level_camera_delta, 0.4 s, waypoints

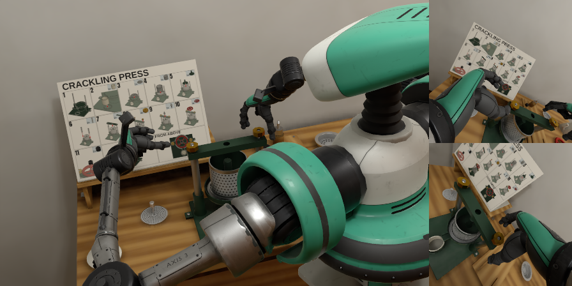R 69 716 1121, 1 100 -1, -69 1 73, 85, tips 15 -3 125, 23 96 126, 7 96 126, -10 41 66, -21 40 59. L -196 655 1010, 67 42 61, 67 0 -74, 53, tips 14 -13 125, 23 -80 126, 6 -81 126, -10 -40 66, -21 -39 60. Base. Camera 977, -4 56 83, 100 7 0

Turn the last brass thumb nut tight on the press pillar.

R494501505500500500499t500500500i500500500m500500500r500500500l500499501 L500500500500500500501t500500500i500500500m500500500r500500500l500500500 B500500500
